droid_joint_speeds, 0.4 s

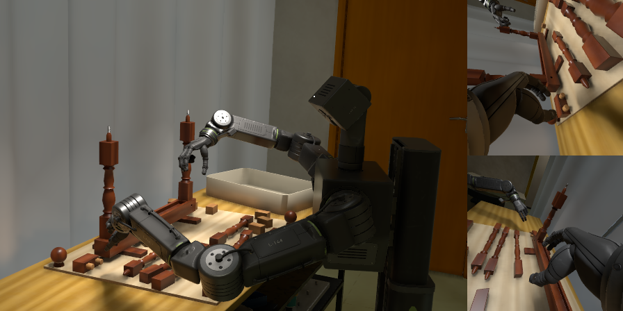R joints 124 81 -110 90 135 -67 -29, 490 -360 238, -1 39 -92, 77 59 25, 58, tips 13 4 104, 20 75 105, 5 75 105, -9 33 56, -18 33 50. L joints 67 24 -55 76 85 -54 -71, 657 21 111, 59 -20 -78, 13 98 -16, 26, tips 13 -20 105, 20 -59 105, 5 -59 105, -8 -34 56, -18 -33 50. Torso joints 607. Base. Camera 261 1556 658, 6 -98 -19, -100 -6 4

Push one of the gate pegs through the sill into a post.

[0.00, 0.00, 0.00, 0.01, 0.00, 0.00, 0.01, 0.27, 0.000, 0.000, 0.000, 0.000, 0.000, 0.000, 0.000, 0.000, 0.000, 0.000, 0.000, 0.000, 0.000, 0.000, 0.000, 0.06, -0.53, -0.04, -0.71, 0.01, 0.12, -0.84, 0.67, 0.000, 0.000, 0.000, 0.000, 0.000, 0.000, 0.000, 0.000, 0.000, 0.000, 0.000, 0.000, 0.000, 0.000, 0.000, 0.000, 0.000, 0.000, 0.000]
